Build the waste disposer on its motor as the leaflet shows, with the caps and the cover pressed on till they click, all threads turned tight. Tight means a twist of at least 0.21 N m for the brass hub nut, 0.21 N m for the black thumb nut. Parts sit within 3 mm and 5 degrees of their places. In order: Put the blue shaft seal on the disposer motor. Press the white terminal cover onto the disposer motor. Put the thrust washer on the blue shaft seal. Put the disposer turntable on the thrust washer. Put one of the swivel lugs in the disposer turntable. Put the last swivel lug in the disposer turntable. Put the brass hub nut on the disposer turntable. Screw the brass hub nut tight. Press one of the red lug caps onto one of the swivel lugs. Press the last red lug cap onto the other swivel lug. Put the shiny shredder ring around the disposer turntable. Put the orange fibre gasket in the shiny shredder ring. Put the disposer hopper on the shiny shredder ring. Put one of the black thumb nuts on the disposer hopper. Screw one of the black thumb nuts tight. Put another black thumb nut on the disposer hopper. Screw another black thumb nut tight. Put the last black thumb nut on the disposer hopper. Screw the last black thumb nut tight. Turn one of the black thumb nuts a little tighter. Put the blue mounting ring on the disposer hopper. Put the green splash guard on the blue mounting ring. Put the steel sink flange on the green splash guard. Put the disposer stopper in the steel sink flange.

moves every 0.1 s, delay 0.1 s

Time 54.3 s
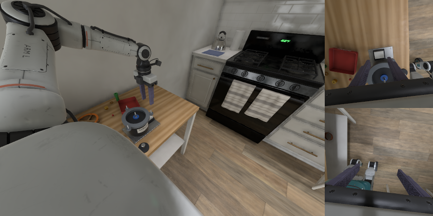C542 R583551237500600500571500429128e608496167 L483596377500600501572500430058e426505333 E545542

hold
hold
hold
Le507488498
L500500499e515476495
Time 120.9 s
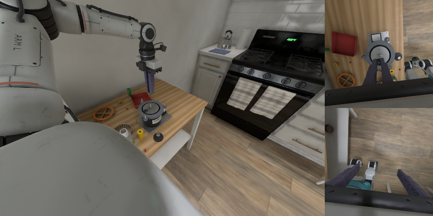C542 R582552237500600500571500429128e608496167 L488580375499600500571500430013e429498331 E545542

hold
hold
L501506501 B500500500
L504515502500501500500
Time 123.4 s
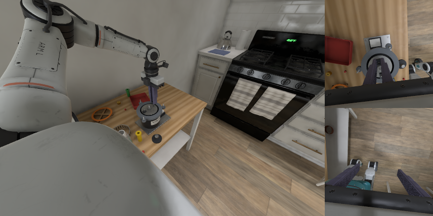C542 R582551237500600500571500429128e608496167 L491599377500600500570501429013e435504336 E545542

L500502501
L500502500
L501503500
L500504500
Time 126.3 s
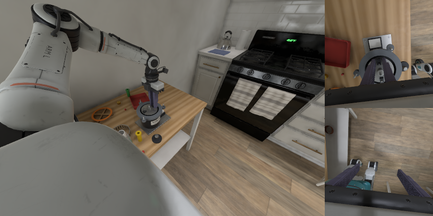C542 R582551237500600500571500429128e608496167 L491606377499600500570501429022e436506338 E545542

L499477499
L496466499500499500500
L484465497500497500500
L470471494499494500500
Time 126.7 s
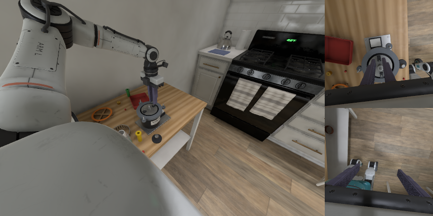C542 R582551237500600500571500429128e608496167 L490596377500600501570501429022e433503335 E545542

L458479492499492500500e460506482
L453485491500491501500e453520480
L459490491500492501500e460529484
L468493493499493501500e470531488
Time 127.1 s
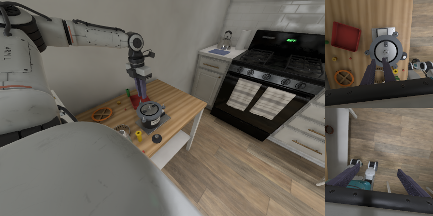C542 R582552237500600500571500429128e608496167 L474586374500600501578500437022e415508328 E545542

L472493494499494501500e479520489
L471493494500494501500e483499483
L462491492500493502500e484478474
L454488490500491501500
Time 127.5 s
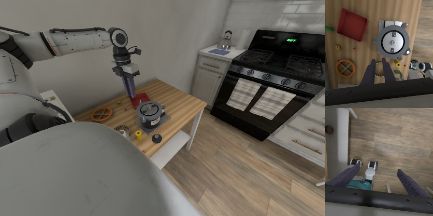C542 R582551237500600500571500429128e609496167 L463583371501600500583499444022e404515321 E545542

L451487490500490500500
L449487489499490501500
L448487489499490501500
L449486490500490501500
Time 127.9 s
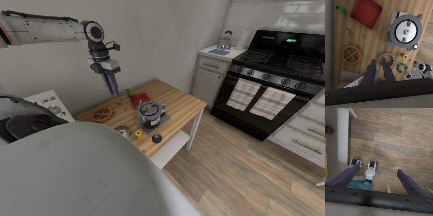C542 R582551237500600500571500429128e609496167 L440577366500600500591500458022e397503305 E545542

L449486490500490501500
L449486490499490500500
L449487490499490500500
L449487489500489501500
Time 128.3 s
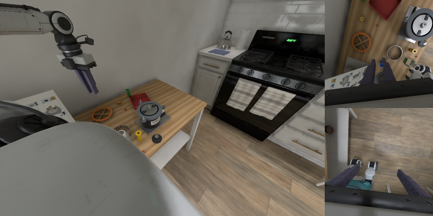C542 R582551237500600500571500429128e608496167 L417571362501600500596499472022e392499291 E545542

L449486489500489501500
L449486490500490501500
L450487490500490501500
L453487490500491501500
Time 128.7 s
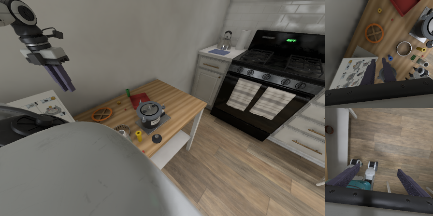C542 R582551237500600500571500429128e608496167 L394565357501600500599499488022e390498282 E545542

L463490492500493501500
L475494495500495501500
L488497498
Le502496502
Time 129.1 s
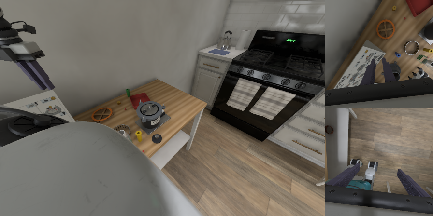C542 R582551237500600500571500429128e609496167 L378561354501600501600499499022e390499279 E545542

hold
L500500500
B501500500
B507500500
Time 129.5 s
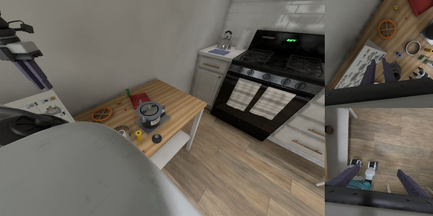C542 R582551237500600500571500429128e608496167 L377560354500600501600500500022e390498280 E545542

B517500499
B529500499
B540500499
B549500499
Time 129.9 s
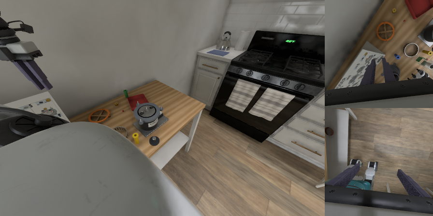C542 R583551237500600500571500429128e609496168 L377560354500600501600500500022e391498280 E545542

B556500499
B561500498
B563500498
B563500498
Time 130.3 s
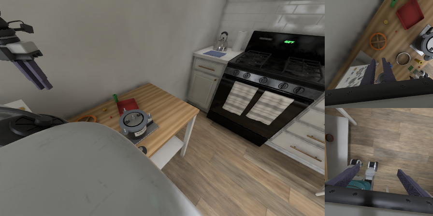C542 R582551237500600500571500429128e609496167 L377560354500600501600500500022e390498280 E545542

B561500499
B556500499
B549500499
B540500498
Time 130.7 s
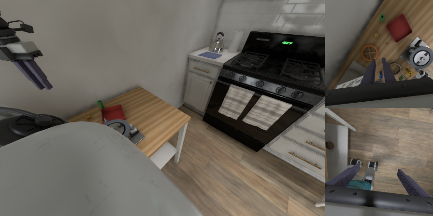C542 R582552237500600500571500429128e608496167 L377560354500600500600500500022e390498279 E545542

B530500499
B519500500
hold
hold
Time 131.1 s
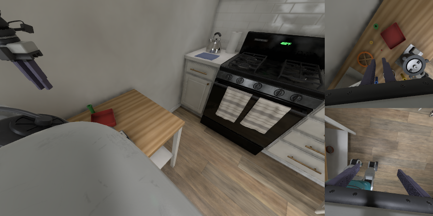C542 R582552237500600500571500429128e608496167 L377560354500600500600500500022e390498279 E545542

hold
hold
hold
hold
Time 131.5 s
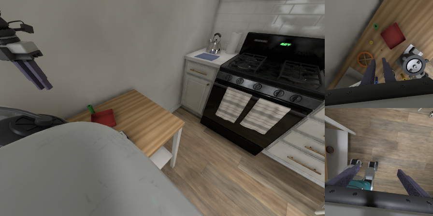C542 R582551237500600500571500429128e609496167 L377560354500600501600500500022e390498280 E545542

hold
L498508502500500500522
L496518504
L492531507
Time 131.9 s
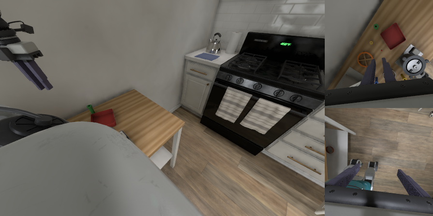C542 R582552237500600500571500429128e608496167 L376562354500600501600500500022e390498280 E545542

L489542510
L489547512
L489547512500499500500
L488547512
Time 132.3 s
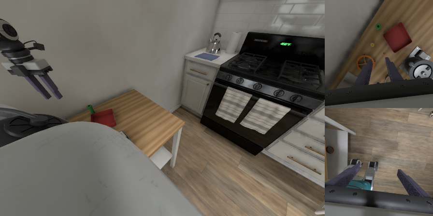C542 R582551237500600500571500429128e609496167 L372579358500600500600500500044e387506284 E545542

L488547511
L488547511
L488547511
L490547511
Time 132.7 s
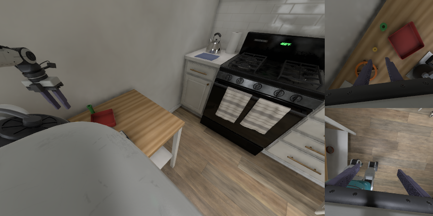C542 R582551237500600500571500429128e609496167 L367600363501600500600499501044e386515293 E545542

L492544509500499501500
L494534505
L497522502
L499511500
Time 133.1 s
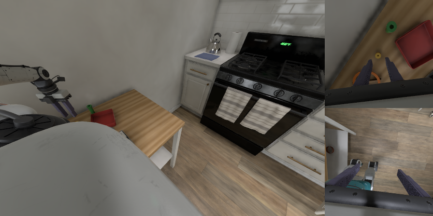C542 R582551237500600500571500429128e609496167 L364619367500600500600500501044e388525301 E545542

hold
hold
hold
hold
hold
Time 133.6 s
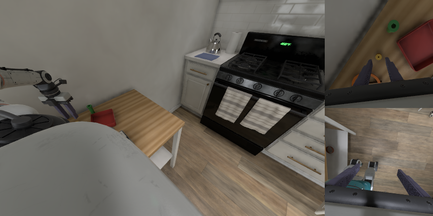C542 R582551237500600500571500429128e609496167 L363622367500600500600500501044e388526302 E545542

L500505500
L500511501
L500518502
L500524501
